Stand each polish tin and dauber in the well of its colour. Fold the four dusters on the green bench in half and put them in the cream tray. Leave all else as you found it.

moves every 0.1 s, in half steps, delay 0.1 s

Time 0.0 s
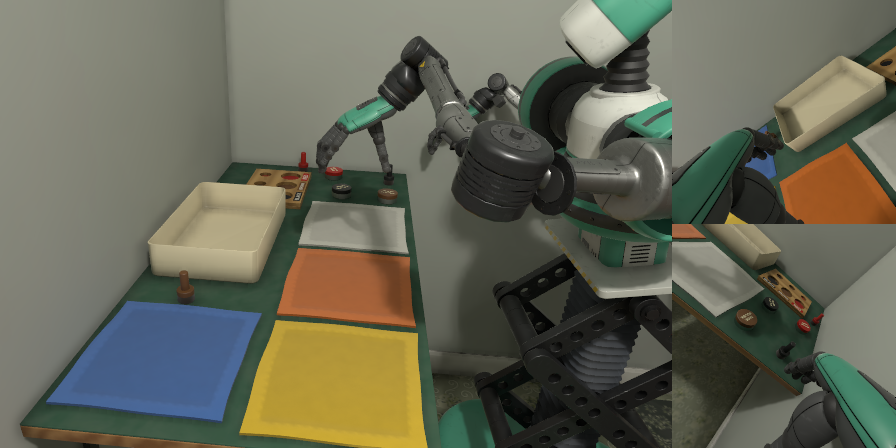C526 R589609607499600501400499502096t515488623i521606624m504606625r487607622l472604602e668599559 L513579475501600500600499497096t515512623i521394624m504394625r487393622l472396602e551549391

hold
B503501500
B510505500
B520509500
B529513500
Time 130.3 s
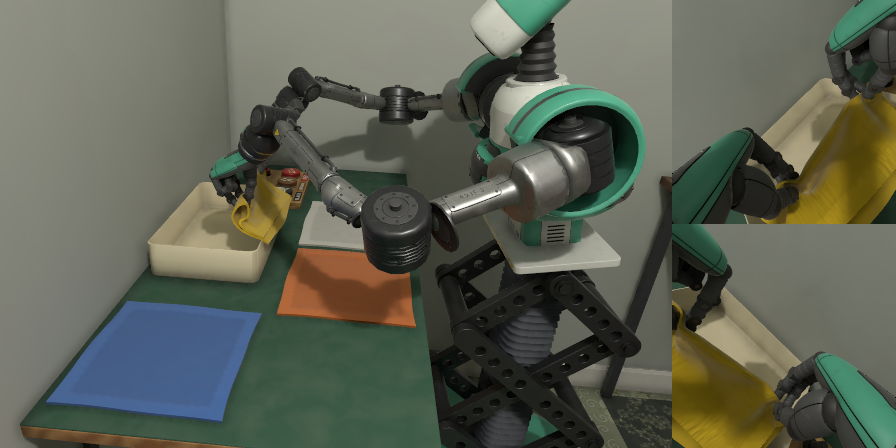C526 R458603530500600499400500491000t516543622i523559626m505557624r490543556l478542551e543576588 L455607490506599513592500460000t515466625i525452625m508450625r490457556l478458551e524577406

R473518502502500500500m501486493 L476518500
R473520502 L478520501
R475520502t503527486i498482492 L478522501
R477522503e493500493 L480522501
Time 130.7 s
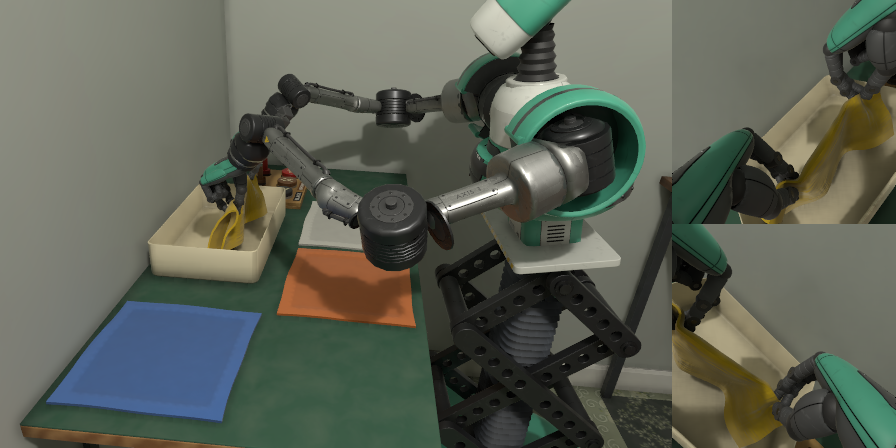C526 R453608530500600500400500491000t518543622i524559626m508557625r490543556l478542551e541577585 L450611490506599513592500460000t515466625i525452625m508450625r490457556l478458551e524578409

R477524503i496482492 L479522503e496498512
R477524503i495482493 L479524503
R480526501 L480524501
R480524501 L482524501
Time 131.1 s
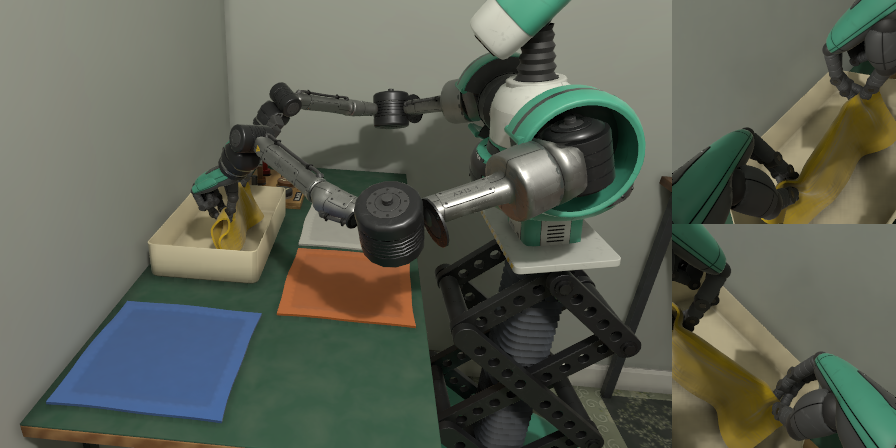C526 R448613531500600500400500492000t518543622i525558626m509557625r490543556l478542551e539578583 L446616490506599513592500460000t515466625i525452625m508450625r490457556l478458551e523578412

R480524501m497486492 L482524501
R479526503 L484524502
R480526501 L484526502
R481526503 L484524502
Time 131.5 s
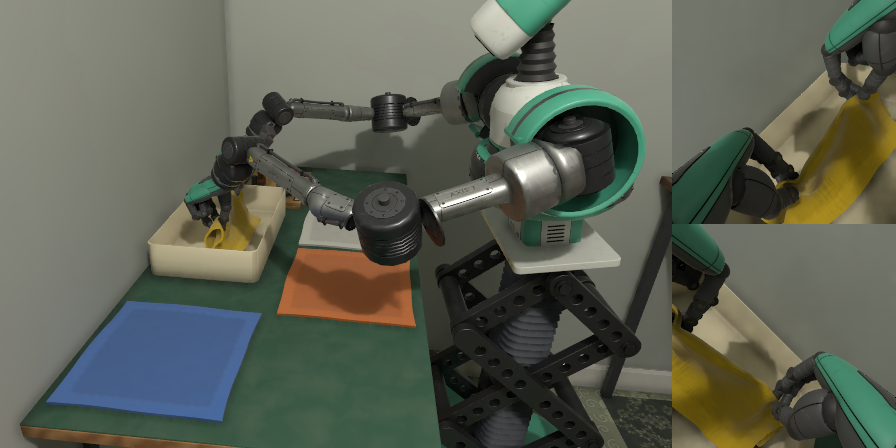C526 R444618531500600500400500492000t518543623i525558626m509557625r490543556l478542551e538579580 L442621491506599513592500460000t515466625i525452625m508450625r490457556l478458551e523579415

R482526501 L484524500
R484528502 L484524502
R482528501 L484524500
R482528501 L484524502
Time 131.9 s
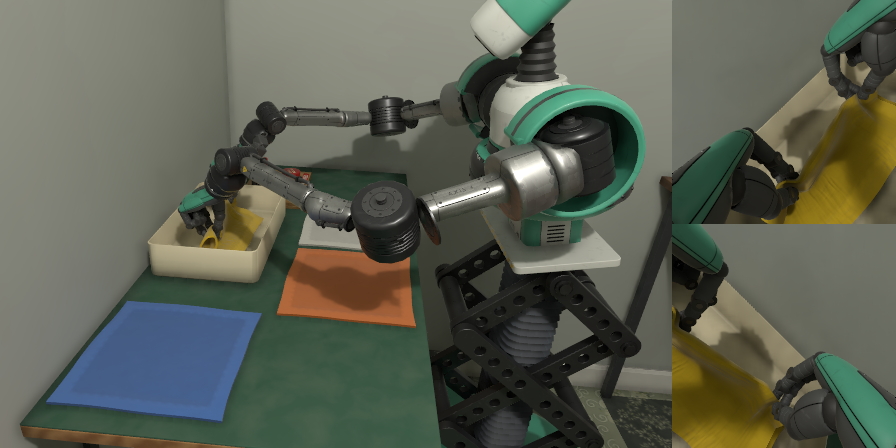C526 R440624531500600500400500492000t518543623i525558626m509557625r490543556l478542551e537581577 L438626491506599513592500460000t515466625i525452625m508450625r490457556l478458551e522580419

R482526501 L484522502
R484524502 L486518502
R486520502 L488514500
R490512502 L492510501
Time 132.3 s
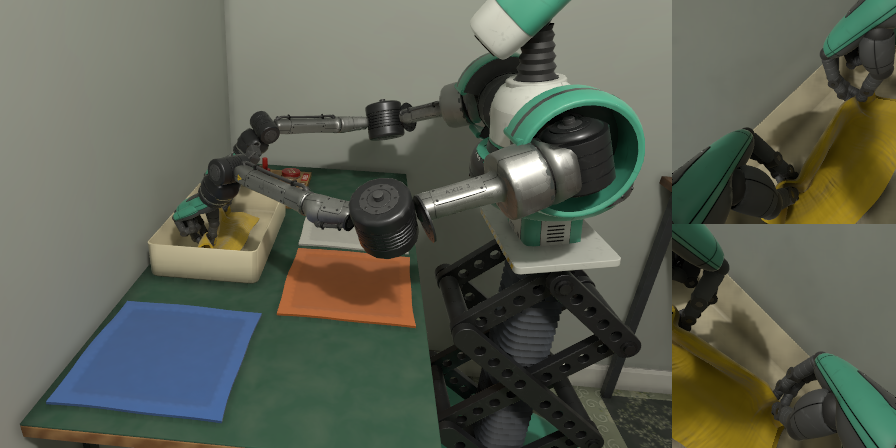C526 R436629531500600500400500492000t518543623i525558626m509557625r490543556l478542551e535582574 L435630491506599513592500460000t515466625i525452625m508450625r490457556l478458551e522581423

R494506501 L496506501
R498502500 L498502500
hold
hold
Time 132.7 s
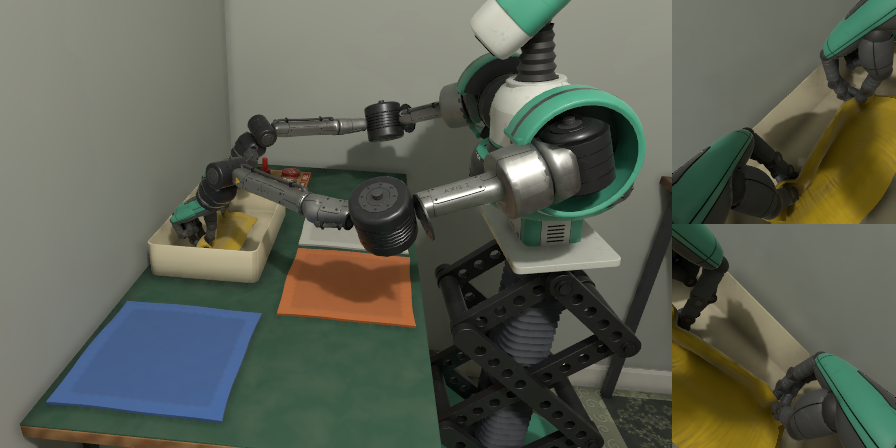C526 R435630531500600500400500492000t518543623i525558626m509557625r490543556l478542551e535583573 L435631491506599513592500460000t515466625i525452625m508450625r490457556l478458551e522581424

hold
Lm498509496
Rt500518492i497488495m497492495r500499502l500499501 Lt501484495i498502499m498503498r500501502l500501501
Rt498499499i498500498m498502499r500499504l501499503 Lt500497498i500491501m499491500r500502505l501502505
Rt498485501i499508499m498510500r500497507l501498507 Lt500506499i500485501m499484500r500504507
Rt498482502i499509500m499510501r500499507l501498506 Lt500509499i500484500m500484500r500502507
Rt499484502i500509501m500508501 Li499488499l500500502
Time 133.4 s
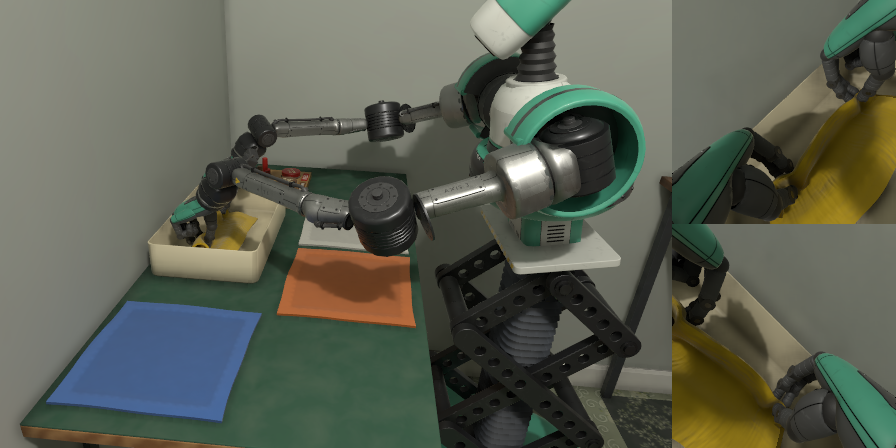C526 R435630531500600500400500492012t516535623i524562625m506563625r490540562l479540556e535583573 L434631491506599513592500460014t515468624i525441626m506439625r490460562l479460555e522581424

Rt499494501i500503500m500503500r500500502l500500502 Lt500504500i499495499m500496500r500499503
Rt500499500r500500502 Lr500500502l500500502
Rt500501500l500500501
Lm500501500
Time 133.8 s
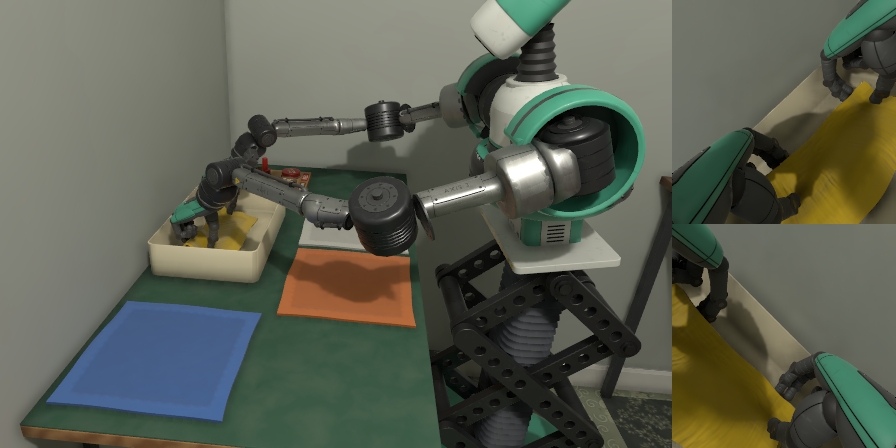C526 R435630531500600500400500492027t515526624i524567625m506568625r490540566l478539560e535583573 L434631491506599513592500460027t515474624i524433625m506433625r490460566l478460558e522581424

Ll500500501
Rm500499500
Ll500501501
hold
L500498500500500502500
R500500500500498502500 L500498500499500504500
R502498500501498506500 L498496500501500508500
R502498500501500510500 L496496499502500514500i500499500
